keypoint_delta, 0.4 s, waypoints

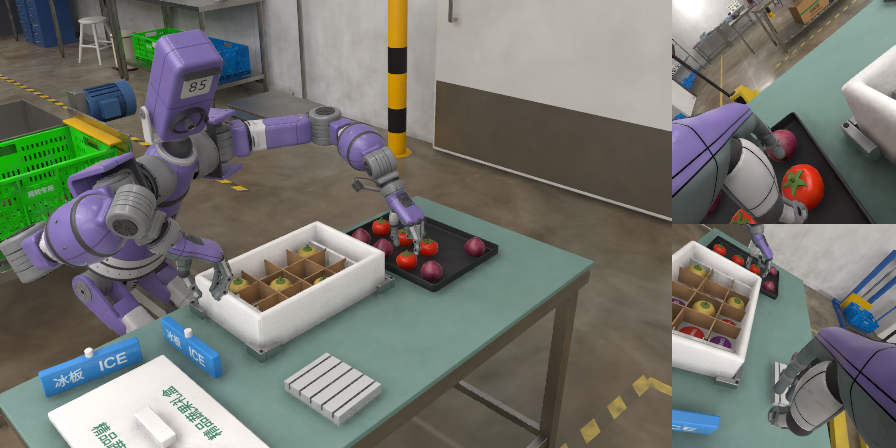R -267 673 1055, 0 100 0, 91 0 42, 14, tips 15 32 124, 21 62 125, 4 62 125, -13 62 122. L 148 842 1498, 3 100 -2, -63 3 77, 36, tips 15 -12 125, 15 -82 125, 6 -44 74, -10 -40 66. Base. Camera 905, -2 46 89, 100 4 0

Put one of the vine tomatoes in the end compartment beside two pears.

R499500500498500498506500502t500500500i500501500m500500500r500500500 L500529499497500504502500497t500500500i500500500m500500500r500500500 B500500500
